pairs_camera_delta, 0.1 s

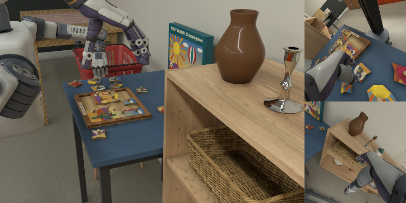R -79 -85 678, 0 91 42, 93 -15 34, 96, tips 15 -12 123, 21 106 124, 4 106 125, -13 107 122, -28 104 102. L -268 -102 1608, 0 91 42, -12 -41 90, 14, tips 16 -26 125, 15 -68 125, 6 -43 74, -10 -40 66, -21 -39 59. Camera 624, 0 -91 -42

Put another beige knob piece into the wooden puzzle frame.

R: position x=+0 y=+0 z=+0 rotation rx=+0.0 ry=+0.1 rz=+0.0 thumb thumb_x=+0 thumb_y=+0 thumb_z=+0 index index_x=+0 index_y=+0 index_z=+0 ring ring_x=+0 ring_y=+0 ring_z=+0 | L: position x=+0 y=+4 z=+2 rotation rx=+0.1 ry=+0.1 rz=+0.0 grip=-2 thumb thumb_x=+0 thumb_y=-3 thumb_z=+0 index index_x=+0 index_y=+2 index_z=+0 middle middle_x=+0 middle_y=+0 middle_z=+0 ring ring_x=+0 ring_y=+0 ring_z=+0 little little_x=+0 little_y=+0 little_z=+0
